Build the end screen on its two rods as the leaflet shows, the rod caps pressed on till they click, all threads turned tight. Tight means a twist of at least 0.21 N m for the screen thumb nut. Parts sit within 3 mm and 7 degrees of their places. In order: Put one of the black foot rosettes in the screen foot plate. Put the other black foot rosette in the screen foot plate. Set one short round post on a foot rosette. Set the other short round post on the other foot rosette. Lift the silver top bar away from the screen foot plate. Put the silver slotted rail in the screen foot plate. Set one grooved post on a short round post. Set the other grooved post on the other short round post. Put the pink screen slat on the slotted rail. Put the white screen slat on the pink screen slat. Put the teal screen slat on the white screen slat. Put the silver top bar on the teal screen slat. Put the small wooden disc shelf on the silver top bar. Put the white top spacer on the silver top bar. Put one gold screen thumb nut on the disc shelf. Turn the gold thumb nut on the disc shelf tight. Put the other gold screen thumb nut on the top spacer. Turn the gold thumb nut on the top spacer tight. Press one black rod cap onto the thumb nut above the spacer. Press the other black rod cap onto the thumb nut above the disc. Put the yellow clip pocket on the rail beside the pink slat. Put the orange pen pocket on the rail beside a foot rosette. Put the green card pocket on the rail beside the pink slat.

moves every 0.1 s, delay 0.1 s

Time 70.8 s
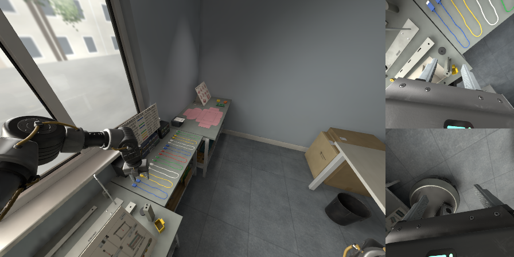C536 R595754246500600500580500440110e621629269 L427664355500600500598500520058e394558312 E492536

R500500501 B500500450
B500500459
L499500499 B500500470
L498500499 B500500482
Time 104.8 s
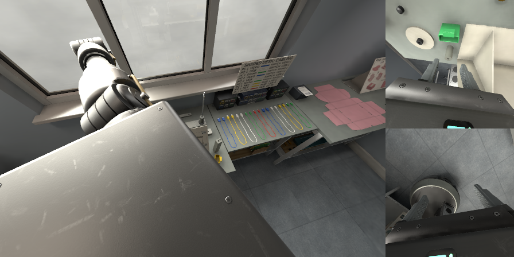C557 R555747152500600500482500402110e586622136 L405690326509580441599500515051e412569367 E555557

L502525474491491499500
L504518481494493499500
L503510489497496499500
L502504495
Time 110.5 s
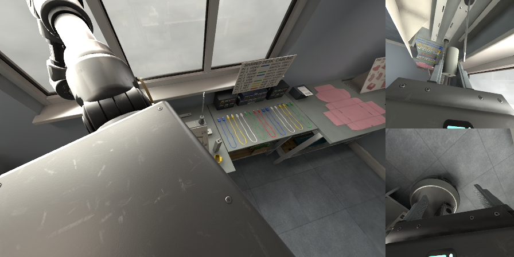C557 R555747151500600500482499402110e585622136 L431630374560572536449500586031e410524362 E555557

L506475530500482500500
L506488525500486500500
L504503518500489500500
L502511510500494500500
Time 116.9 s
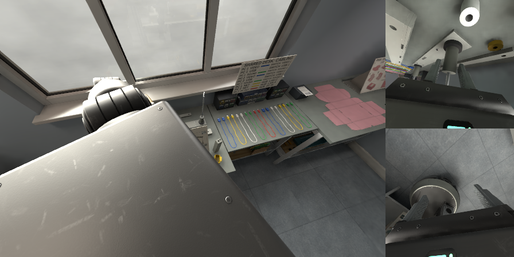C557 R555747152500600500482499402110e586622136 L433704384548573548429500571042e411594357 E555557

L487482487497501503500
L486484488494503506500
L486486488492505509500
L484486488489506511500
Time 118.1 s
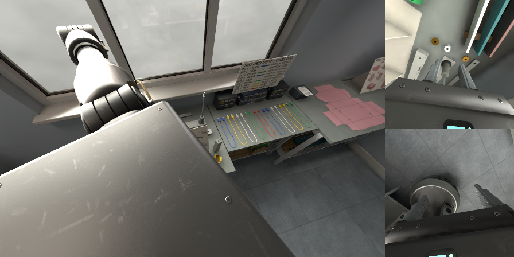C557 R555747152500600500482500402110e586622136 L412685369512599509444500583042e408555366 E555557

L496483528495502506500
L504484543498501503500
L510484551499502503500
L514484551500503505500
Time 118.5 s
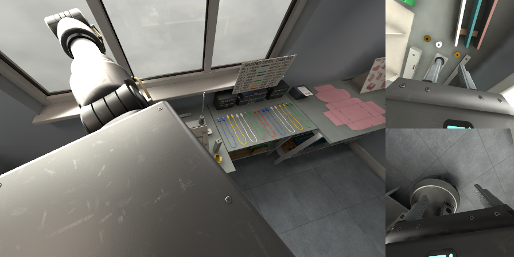C557 R555747152500600500482500402110e586622136 L411678383504600503447500585042e408547366 E555557

L517488546500504508500
L521495539501506509500
L523508530501507510500
L523523520501507510500
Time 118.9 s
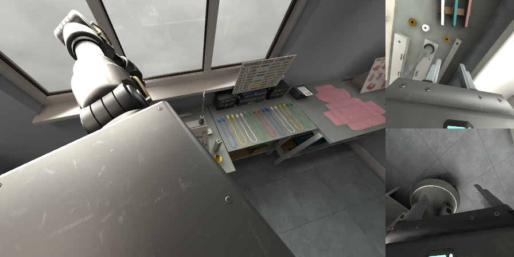C557 R555747152500600500482500402110e586622136 L420675403492600504455493589042e411554368 E555557

L521533512502507510500
L517536506502507510500
L513535502502507510500e520541504
L511535500502507509500e522537503
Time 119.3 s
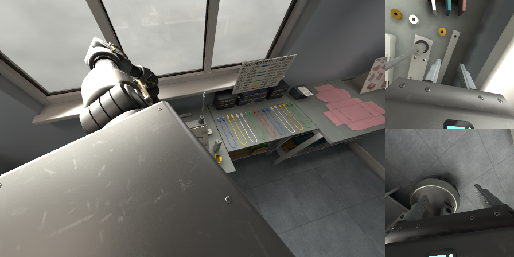C557 R555747151500600500482499402110e586622136 L427687406481598507464486592042e416569370 E555557

L510533501503506507500
L507532503503505506500
L504528505502504505500
L501519507501502503500
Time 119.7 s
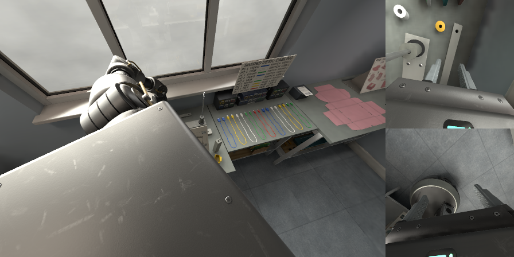C557 R555747152500600500482500402110e585622136 L431702407472595512474480594042e425584371 E555557

L499509507
hold
hold
hold
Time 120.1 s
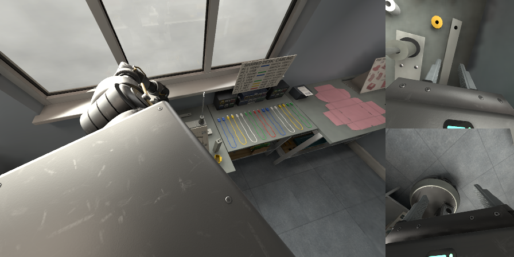C557 R555747152500600500482499402110e586622136 L431705409470595513475479595042e430590370 E555557

L499500500
L502502501
L507504503
L515508506
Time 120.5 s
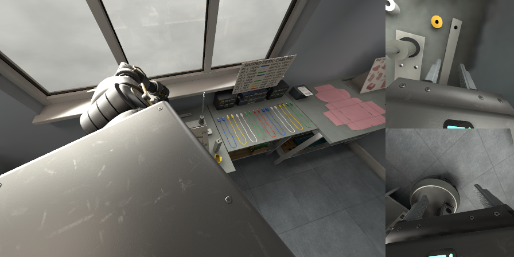C557 R555747152500600500482500402110e586622136 L431706409470595513475479595042e430590370 E555557

L523512509
L528515510500501501500
L531516511
L527514510
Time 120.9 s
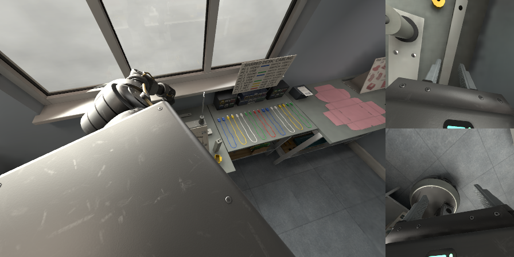C557 R555747152500600500482500402110e586622136 L443712413470594513476479595042e443600370 E555557

L520510508
L511508505
L502508502
L498507501
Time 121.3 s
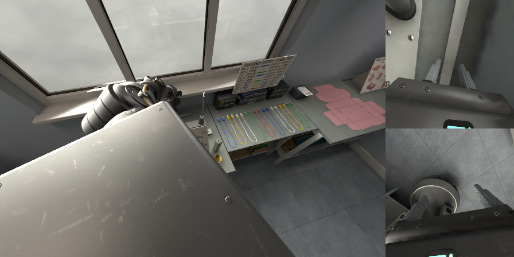C557 R555747152500600500482500402110e585622136 L448716416469594513476479595042e451604369 E555557

hold
hold
hold
L500500500500500500460
L500500500500500500460
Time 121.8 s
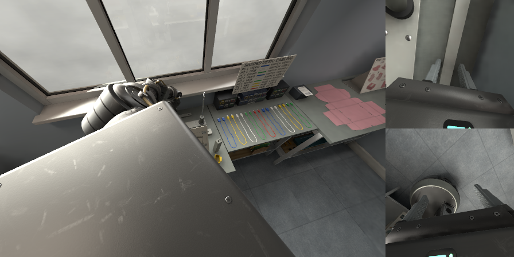C557 R555747152500600500482500402110e585622136 L448717416469594513476479595042e453606368 E555557

L500500500500500500462
hold
hold
hold
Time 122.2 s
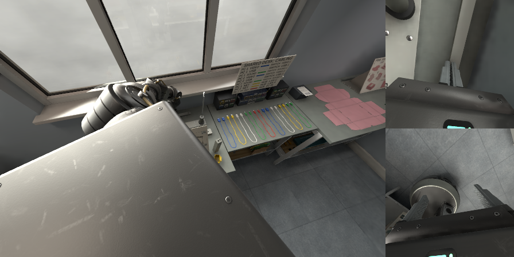C557 R555747152500600500482500402110e585622137 L447716416469594513476479595000e453606369 E555557

L500500500
L500494497
L501485492
L503477486
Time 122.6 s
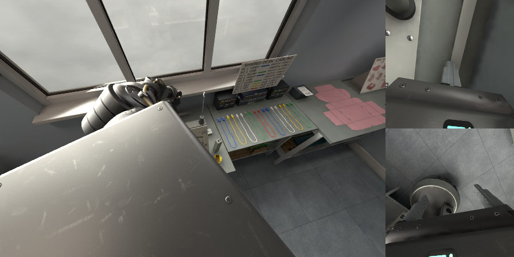C557 R555747151500600499482499402110e585622136 L448715415469594513476479595000e448602369 E555557

L504473484
L504471486
L503465488
L503457486
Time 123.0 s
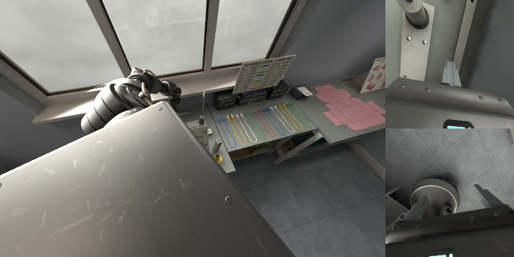C557 R555747152500600500482500402110e586622136 L449705410469594514476479595000e440595372 E555557

L503455485
L503459486
L502468489499502500500
L502478492498505500500
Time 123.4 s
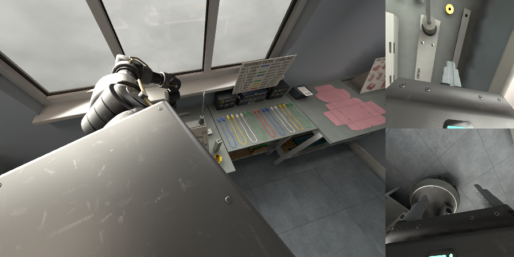C557 R555747152500600500482500402110e586622136 L451687404470594514476478595000e430582374 E555557

L501483494498509500500
L501482494498514500500
L502479493498517500500
L502479492498518501500
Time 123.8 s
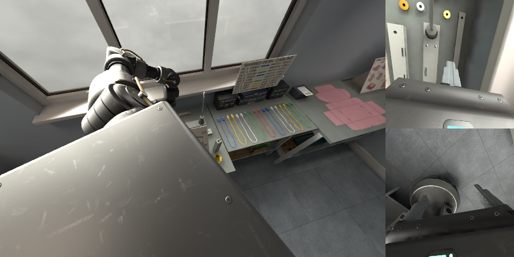C557 R555747151500600499482499402110e585622136 L451677400472595516492481598000e424573373 E555557

L502479491498519501500
L503480491497519501500
L503481492497519501500
L503483492498519501500
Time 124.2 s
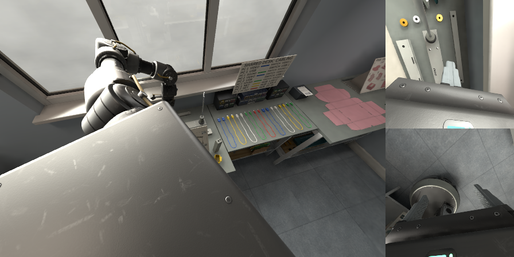C557 R555747152500600500482500402110e585622136 L452669397475595520516484597000e421568373 E555557

L503483491498519501500
L504484490498519501500
L507487490498519501500
L512491490498519501500
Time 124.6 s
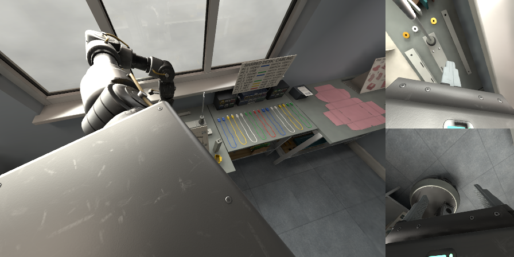C557 R555747152500600500482500402110e586622136 L454662393480595524543487589000e417562372 E555557

L516496493498519502500
L519501497499519502500
L520504501499519502500
L520505504499519502500
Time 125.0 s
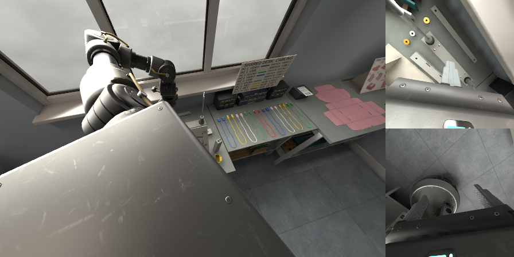C557 R555747152500600500482500402110e586622136 L460660390485595526567490574000e418563372 E555557

L520504506499520502500
L520503506499520502500
L520501508499519502500
L520500509499519502500e508503504
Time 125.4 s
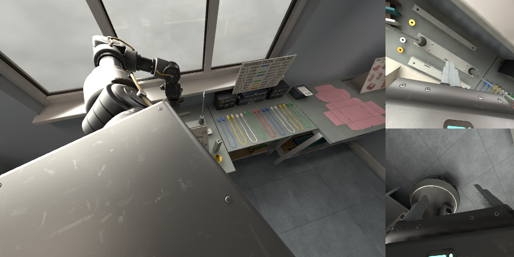C557 R555747152500600500482500402110e586622136 L469662393490595529587494549000e422568374 E555557

L520498510500520502500
L520496511500520502500
L521496511500519502500
L521495512500519502500
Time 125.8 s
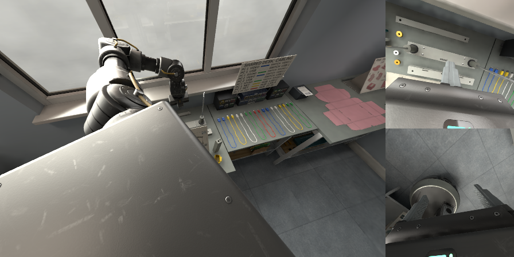C557 R555747152500600500482500402110e585622136 L477661396495595530597497525000e425569375 E555557

L518495515501519501500
L514496518501520501500
L506497522500520500500
L497498526499520499500
